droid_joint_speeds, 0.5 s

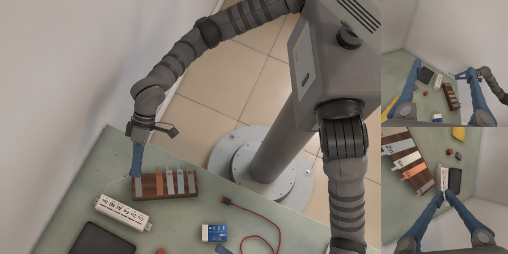R joints 58 -5 -55 73 -144 79 48, 579 249 951, 16 69 -71, 14 70 70, 4. L joints -19 35 69 114 -96 84 -44, 383 567 1130, 93 -36 -7, -31 -86 40, 124. Camera 507 654 2315, -6 -37 -93, -100 2 6

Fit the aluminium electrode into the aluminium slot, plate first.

[0.19, -0.17, -0.23, -0.35, 0.12, -0.51, 2.31, 1.00, 0.00, 0.00, 0.00, 0.00, 0.00, 0.00, 0.00, 0.00]
